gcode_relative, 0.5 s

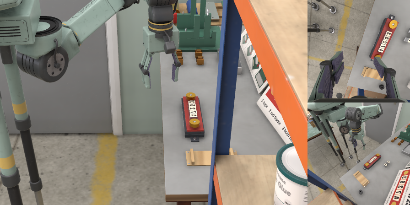R 553 -113 956, 0 1 -100, 98 20 0, 70. Camera 421 -1228 1601, 8 84 -54, 99 -10 -1

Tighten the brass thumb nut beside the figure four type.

M2
